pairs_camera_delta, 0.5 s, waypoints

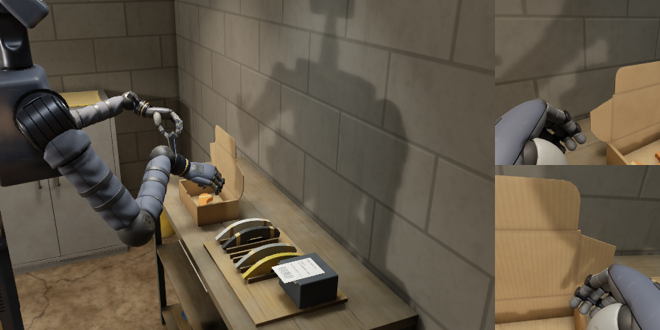R -124 66 1656, 15 57 81, 99 -10 -12, 28, tips 15 25 125, 21 68 125, 4 69 125, -12 69 122, -28 71 109. L -289 -123 1912, 41 88 -23, -91 39 -11, 26, tips 15 -26 124, 21 -67 126, 4 -67 125, -12 -68 122, -28 -70 109. Base. Camera 809, 0 -93 -37

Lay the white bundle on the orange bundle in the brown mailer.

R: position x=+37 y=+30 z=-76 rotation rx=+0.9 ry=+31.0 rz=+14.9 grip=+1 thumb thumb_x=+0 thumb_y=+0 thumb_z=+0 index index_x=+0 index_y=+0 index_z=+0 middle middle_x=+0 middle_y=+0 middle_z=+0 ring ring_x=+0 ring_y=+0 ring_z=+0 little little_x=+0 little_y=+0 little_z=+0 | L: position x=+0 y=+0 z=+0 grip=+1 thumb thumb_x=+0 thumb_y=+0 thumb_z=+0 index index_x=+0 index_y=+0 index_z=+0 middle middle_x=+0 middle_y=+1 middle_z=+0 ring ring_x=+0 ring_y=+0 ring_z=+0 little little_x=+0 little_y=+0 little_z=+0 | base forward=+0 left=+0 turn_left=+0.0
